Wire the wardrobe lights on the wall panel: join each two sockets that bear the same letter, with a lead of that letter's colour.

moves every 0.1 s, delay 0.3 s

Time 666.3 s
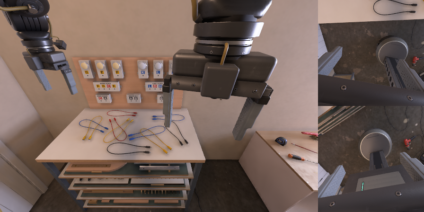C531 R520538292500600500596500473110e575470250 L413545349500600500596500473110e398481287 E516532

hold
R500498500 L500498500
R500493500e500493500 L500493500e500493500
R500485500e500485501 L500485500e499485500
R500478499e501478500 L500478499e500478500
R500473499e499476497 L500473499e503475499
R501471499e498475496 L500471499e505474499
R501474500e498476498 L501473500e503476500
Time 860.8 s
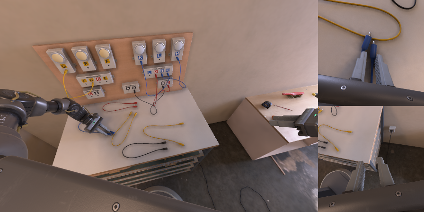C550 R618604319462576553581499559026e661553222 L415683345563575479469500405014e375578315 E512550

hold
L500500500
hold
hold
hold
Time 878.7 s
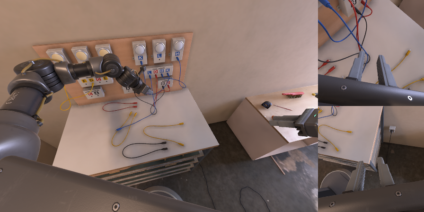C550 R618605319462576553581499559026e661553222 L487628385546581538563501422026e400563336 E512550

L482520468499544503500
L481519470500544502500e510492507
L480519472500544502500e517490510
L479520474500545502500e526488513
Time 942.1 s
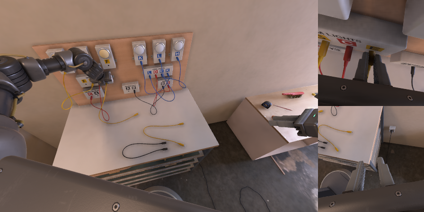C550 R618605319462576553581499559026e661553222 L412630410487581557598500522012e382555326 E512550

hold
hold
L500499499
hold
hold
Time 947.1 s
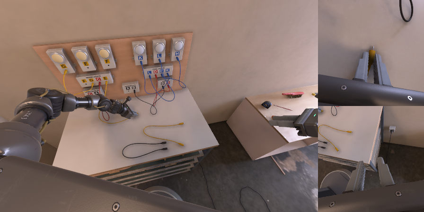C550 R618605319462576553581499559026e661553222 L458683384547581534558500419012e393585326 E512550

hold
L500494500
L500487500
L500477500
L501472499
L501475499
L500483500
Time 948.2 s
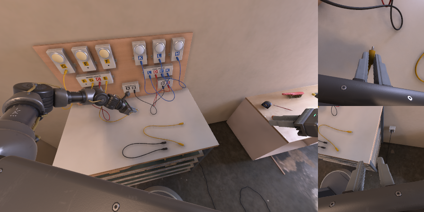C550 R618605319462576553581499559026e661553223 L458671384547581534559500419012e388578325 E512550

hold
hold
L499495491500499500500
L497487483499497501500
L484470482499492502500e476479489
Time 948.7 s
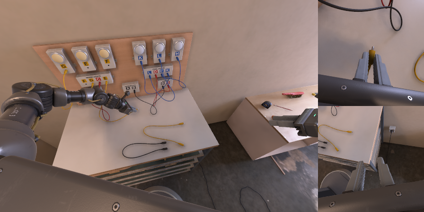C550 R618605319462576553581499559026e661553222 L458671384547581534559500419012e388578325 E512550

L471455485498488503500e469468485
L462445488497485503500e466463481
L459443490497484502500e467463478
L459444491497484502500
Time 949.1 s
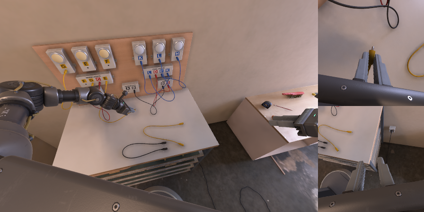C550 R618605319462576553581500559026e661553222 L454664379543583536564500423012e383575323 E512550

L459444491498484502500
L459443491499483501500
L460443491500483500500
L459442491501483499500
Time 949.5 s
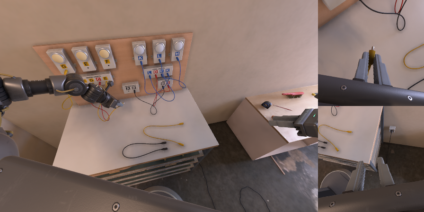C550 R618605319462576553581499559026e661553222 L436639374531585542581500441012e367558311 E512550

L459442492502483499500
L458443495503482499500
L458445502503480499500
L459457521502475499500
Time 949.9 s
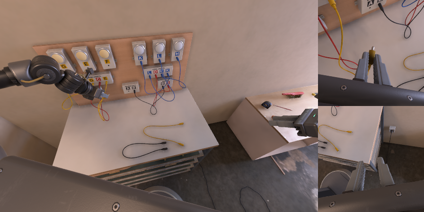C550 R618605319462576553581499559026e661553222 L421617371522584550592500460012e358550299 E512550

L464473542501471500500e514484522
L472491558501471500500
L479501563501473501500
L486505551500479501500
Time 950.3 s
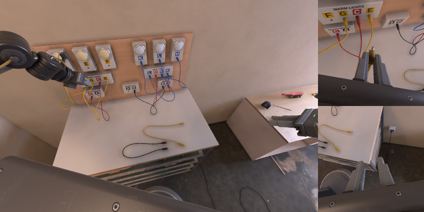C549 R618605319462576553581499559026e661553223 L406600378506582557600499490012e357545298 E512550

L490504533500485501500
L494501515
L497500505501497500500
hold
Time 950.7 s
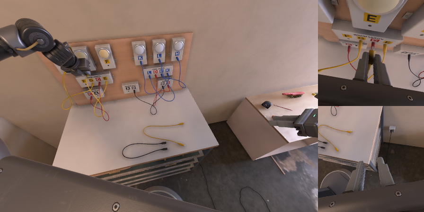C550 R618605319462576553581500559026e660553222 L399600395490582556598500517012e365542309 E512550

hold
hold
hold
hold
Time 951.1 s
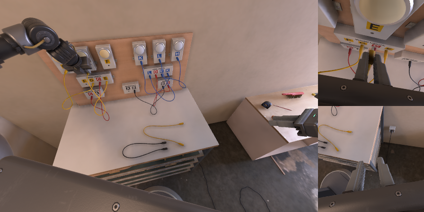C550 R618605319462576553581499559026e661553223 L398600398488581557598500522012e368542313 E512550

hold
hold
L498499502
L497499504
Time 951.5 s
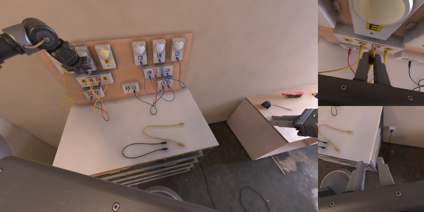C550 R618605319462576553581499559026e661553222 L398600398488582556598500522012e368542313 E512550

L496499505
L496499505
L496499505501500501500
L497499505
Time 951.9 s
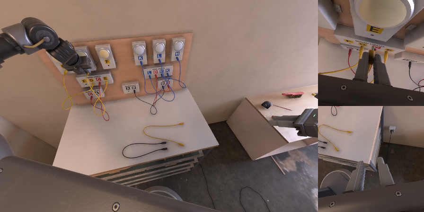C550 R618605319462576553581499559026e661553222 L398600399488582556598500522012e368542313 E512550

L497500505
L497500506
L498500506
L499499506
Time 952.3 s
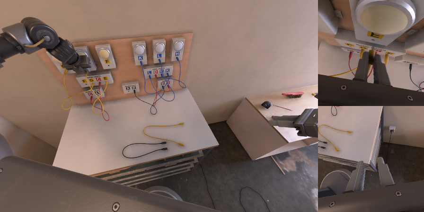C550 R618605319462576553581499559026e661553222 L396600401487581557598500522012e369542314 E512550

L499499506
L499499506
L499500506
L498500506
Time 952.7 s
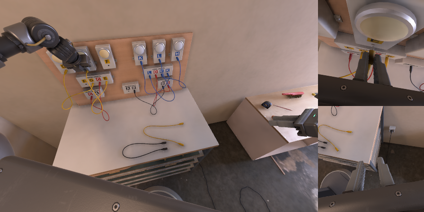C550 R618605319462576553581499559026e661553222 L395600404487581557598500522012e370542314 E512550

L498500508
L498500510
L499500510
L498500512
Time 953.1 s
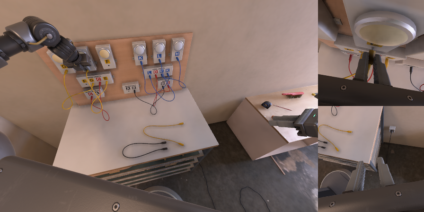C549 R618605319462576553581499559026e661553223 L395600406487582556598501522012e371542317 E512550

L498500514
L497501515
L497500514
L497500516
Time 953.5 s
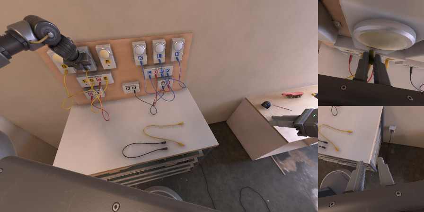C549 R618605319462576553581499559026e660553223 L394600408487582556598501522012e372542318 E512550

L499503503500500500500
hold
hold
hold
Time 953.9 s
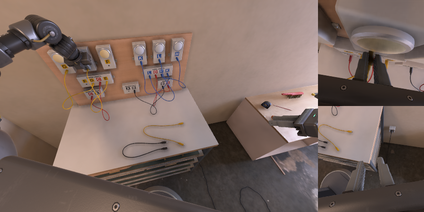C549 R618605319462575554581499559026e660553224 L394600409487583554598501521012e373542320 E512550

L500502502
hold
hold
R499500502 L500502499
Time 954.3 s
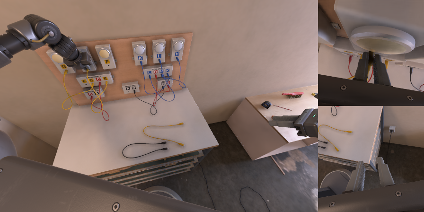C549 R618605319462576553581499559026e661553223 L394600408487583555598501522012e373542318 E512550

R500500501 L501502497
L501502496
hold
hold
hold
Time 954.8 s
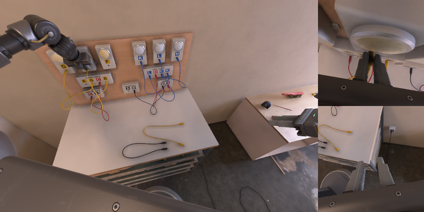C550 R618605319462576553581499559026e661553222 L394600407487582555598501522012e372542317 E512550

L500499499500500500500
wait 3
L500500499
hold
hold
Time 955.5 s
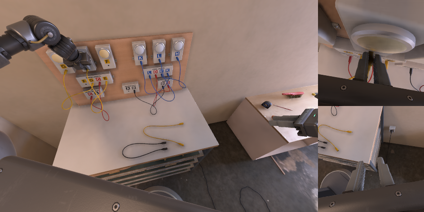C550 R618605319462576553581499559026e661553222 L394600407487582556598501522012e372542316 E512550

hold
L500500499500500500513
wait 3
L500498498
L502491492498500500500
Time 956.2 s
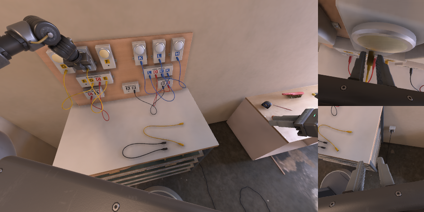C550 R618605319462576553581499559026e661553222 L394600407487582556598501522025e372542317 E512550

L504484481498503500500
L510478464499512500500
L515479449500522500500
L522487442500529500500
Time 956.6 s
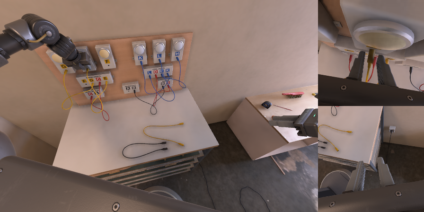C550 R618605319462576553581499559026e661553222 L395598405487583555598501521025e372542316 E512550

L529500443499531500500
L539518454498527500500
L548532466497523500500
L552540473496520500500e503509506
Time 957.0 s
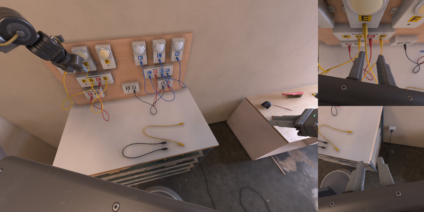C550 R618605319462576553581499559026e661553223 L402592386503582556600501492025e362542305 E512550

L553541474497519500500e507507511
L552541472497518500500
L550540472498517500500
L550539472498517500500
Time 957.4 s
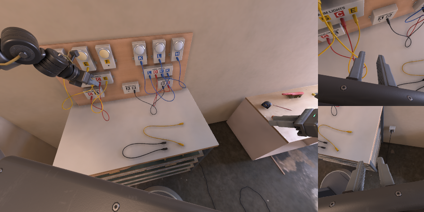C550 R618605319462576553581500559026e660553222 L422606371520585549592501460025e359546301 E512550

L550540473499518500500
L550539474499518500500
L550539474499518500500
L550539473500517500500e526521526
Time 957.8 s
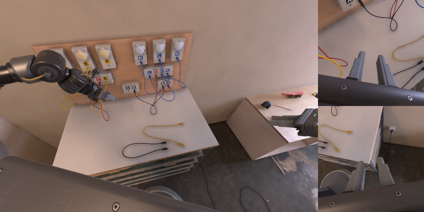C550 R618605319462576553581499559026e661553223 L442621361530586541580501440025e365551310 E512550

L549539473500517499500
L549539473500517499500
L549538474501517498500
L549538473501518498500
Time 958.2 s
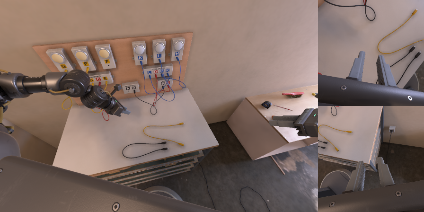C550 R618605319462576553581499559026e661553222 L462637350539586533563501423025e375560319 E512550

L549538473501518498500
L549538473501517498500e535536512
L549538473501517497500e537534510
L548538473501517497500
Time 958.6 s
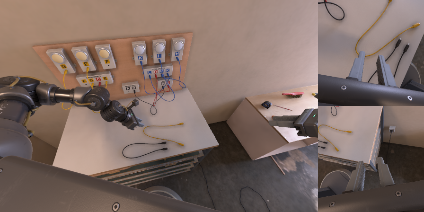C550 R618605319462576553581499559026e661553222 L481652340547585523543500410025e387574326 E512550

L545535475500516498500
L533526481500512498500
L521517488500508498500
L510509494
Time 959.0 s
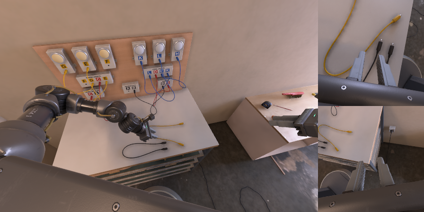C550 R618605319462576553581499559026e661553222 L498665331553583513524500403025e399585329 E512550

hold
hold
hold
L500501501
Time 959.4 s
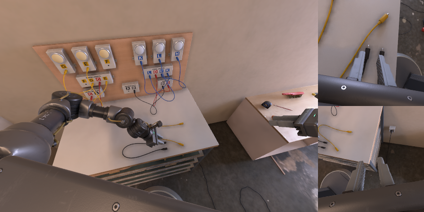C550 R618605319462576553581499559026e661553222 L506672326556582508514500401025e408592329 E512550

L503507503
L506515505501499500500
L507523505
L505527504
L503522502
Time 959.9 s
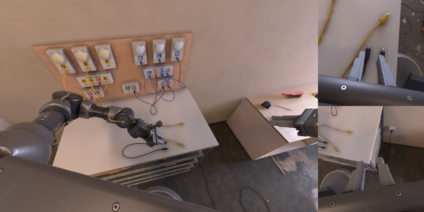C550 R618605319462576553581499559026e661553222 L506672327556582508515500401025e408593329 E512550

L501515500e504507497
L500507500e501502499
L499503500500500499475
hold
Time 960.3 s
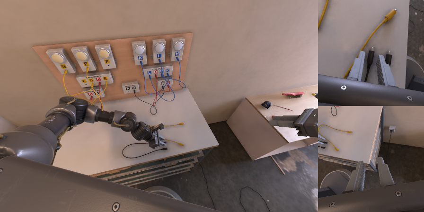C550 R618605319462576553581499559026e661553222 L508682328556582509515500401025e411599327 E512550

L500500500500500500500
hold
hold
hold
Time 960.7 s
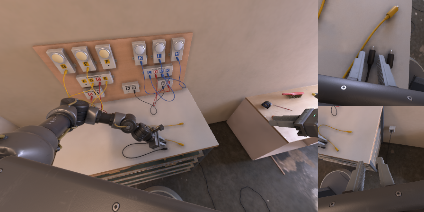C550 R618605319462576553581499559026e661553222 L508684329557582509515500401015e411600326 E512550

hold
hold
L499490500
L498479501500499500500
L489467511500493501500
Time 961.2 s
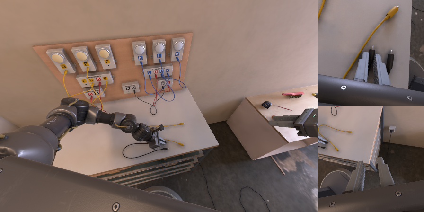C550 R618605319462576553581499559026e661553222 L509684329556582509515500401012e412600327 E512550

L479462522499486502500e481473508
L467467533499479503500e477471506
L460475540499474503500e476474502
L455480544499471503500
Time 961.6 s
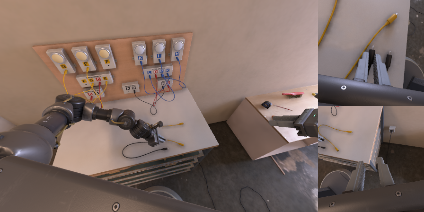C550 R618605319462576553581500559026e660553222 L506674331555583512521501402012e409596328 E512550

L455481545499470502500
L454481545499470501500
L455481543499471501500
L454480544501471500500e484480498
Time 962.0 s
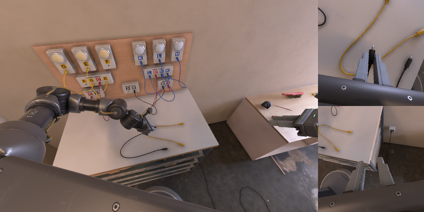C550 R618605319462576553581499559026e661553222 L490664347545585529554500416012e400586329 E512550

L455481544502471499500e486482498
L455481546503470498500e488484498
L456482547503470499500
L460486551503471499500
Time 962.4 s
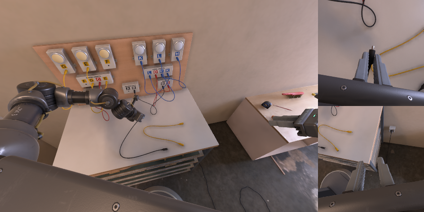C550 R618605319462576553581499559026e661553222 L472657364530585544582500443012e392578327 E512550

L466491554502472500500
L474496557501473500500
L480500559501474501500e535500519
L484509556500476501500e540503519
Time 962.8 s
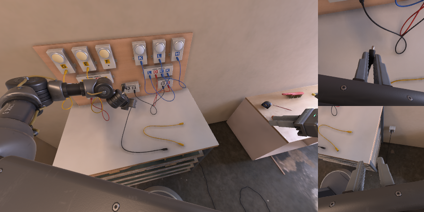C550 R618605319462576553581499559026e661553222 L456650383512583555598499480012e389573327 E512550

L487515550500479501500e543507517
L492520532500487500500e532511510
L497521513
L500514501501499500500
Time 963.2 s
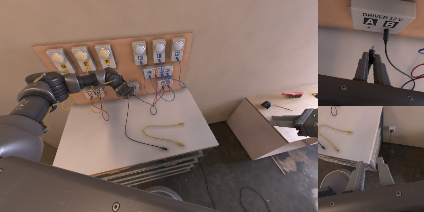C550 R618605319462576553581499559026e661553222 L447652405492582556599500514012e400573334 E512550

L500507498
hold
hold
hold
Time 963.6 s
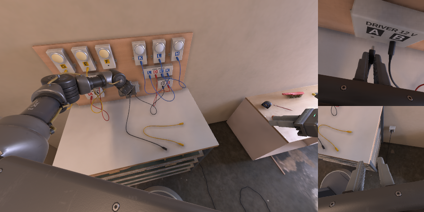C550 R618605319462576553581499559026e661553222 L446658411487582556597500523012e408577336 E512550

hold
hold
L498499501
L497498502500501500500
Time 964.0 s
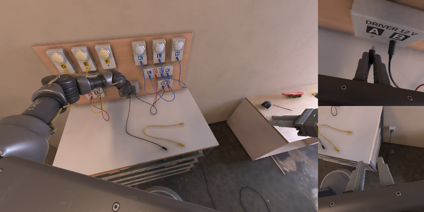C550 R618605319462576553581499559026e660553222 L446658411487582556597500523012e408577336 E512550

L496498504
L496499505
L497499505
L498499505
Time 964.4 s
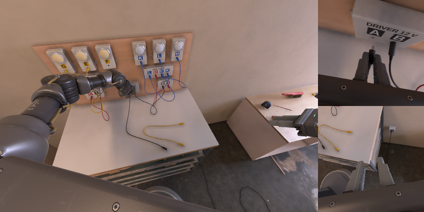C550 R618605319462576553581499559026e661553222 L445658411488582556598500522012e408577336 E512550

L498499505
L498500506
L499500506
L499500506
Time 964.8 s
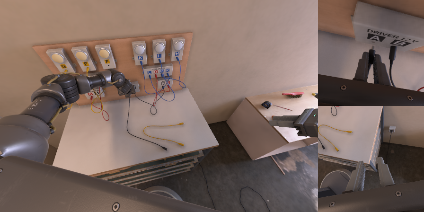C550 R618605319462576553581499559026e661553222 L444658414488582556598500522012e408577336 E512550

L499500505
L498499506
L498500508
L498500510
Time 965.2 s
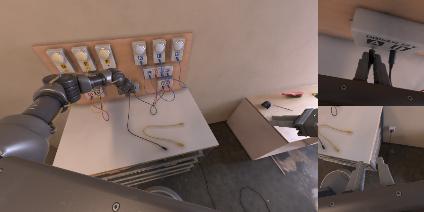C550 R618605319462576553581499559026e661553222 L443658415488582555598500522012e410577336 E512550

L499500510
L498500511
L498500511
L498500512502500500500
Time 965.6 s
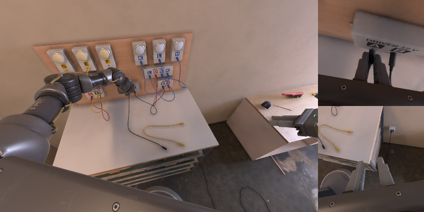C549 R618605319462576553581499559026e661553223 L443658417488583555598500522012e411577337 E512550

L497500514
L497500516
L500502503501500500500
L500501502502500500500
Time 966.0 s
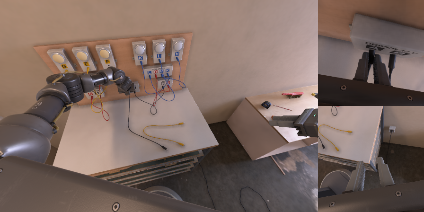C549 R618605319462575553581499559026e660553224 L443658419488583554598501521012e412577339 E512550

hold
hold
hold
hold
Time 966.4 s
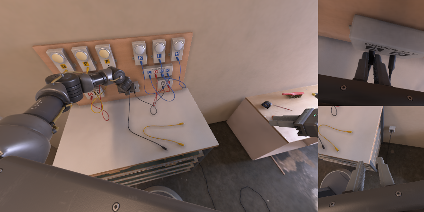C550 R618605319462576553581499559026e661553222 L443658417488583554598501521012e412577337 E512550

L501500500502500500500
L502499497
L502499496
hold
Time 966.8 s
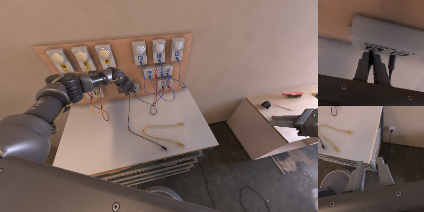C550 R618605319462576553581499559026e661553223 L443658418487583555598501522012e412577337 E512550

hold
L501498498500500500500
hold
hold
